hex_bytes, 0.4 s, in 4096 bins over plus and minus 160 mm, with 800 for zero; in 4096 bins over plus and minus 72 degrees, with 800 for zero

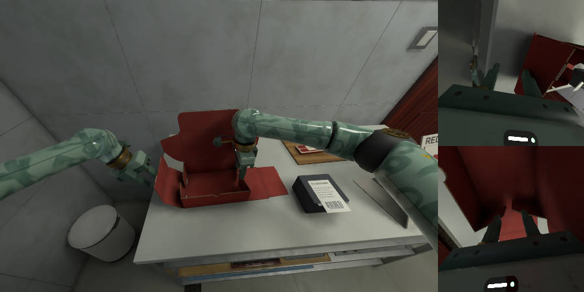R 78 432 357, -1 100 1, -14 -1 99, 43. L -234 439 314, 44 89 6, 89 -45 12, 48. Base. Head -4 41. Camera 1316, 0 66 75, 100 0 0

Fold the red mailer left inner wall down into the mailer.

800800800800800800971803A9C93A7507FC80190A800800800800800
